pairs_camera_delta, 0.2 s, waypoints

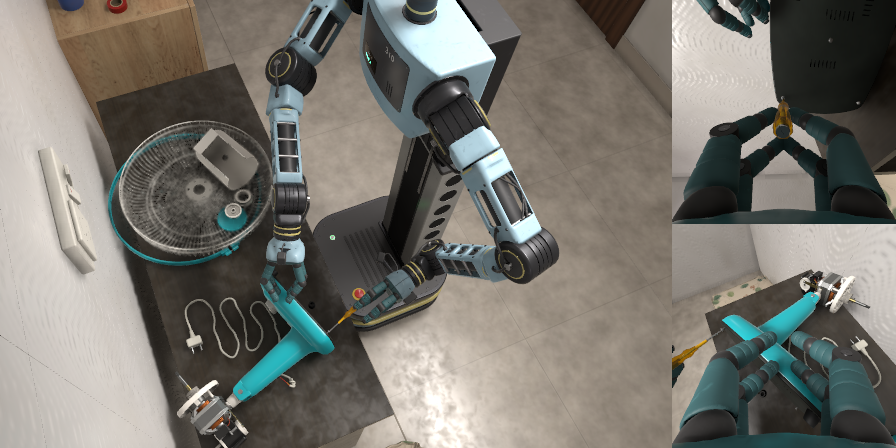R -118 156 1346, -8 96 28, -100 -9 1, 14, tips 19 -15 131, 19 15 131, -19 15 131, -19 -13 131. L 63 204 1386, -80 56 -19, -1 29 96, 7, tips 19 10 130, 19 -12 131, -19 -5 130, -19 5 130. Camera 2234, 4 -47 -88

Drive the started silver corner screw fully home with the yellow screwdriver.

R: position x=-1 y=+3 z=+3 rotation rx=+0.4 ry=-0.4 rz=+0.3 grip=+1 thumb thumb_x=+0 thumb_y=+0 thumb_z=+0 index index_x=+0 index_y=+0 index_z=+0 middle middle_x=+0 middle_y=+0 middle_z=+0 ring ring_x=+0 ring_y=-7 ring_z=+2 | L: position x=-7 y=-6 z=-15 rotation rx=-37.0 ry=+32.6 rz=-11.1 grip=-7 thumb thumb_x=+0 thumb_y=-23 thumb_z=-12 index index_x=+2 index_y=+35 index_z=-23 middle middle_x=+0 middle_y=+30 middle_z=-22 ring ring_x=+0 ring_y=-31 ring_z=-23
